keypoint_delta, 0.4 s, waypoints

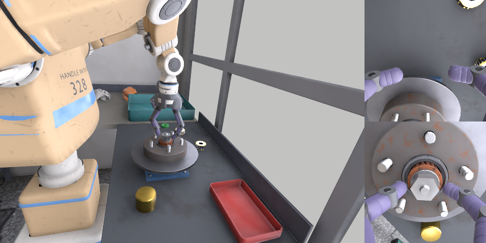R -34 289 581, 0 100 0, 95 0 -31, 42, tips 0 -30 146, 0 29 147. L -48 276 772, 0 100 0, 96 0 27, 48, tips 0 33 131, 0 -32 131. Base. Camera 427, 3 38 92, 100 -8 0

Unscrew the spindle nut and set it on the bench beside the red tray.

R500499500544501537457501464t500501500i500501500 L500500500496500499504500501t500500500i500500500 B500500500
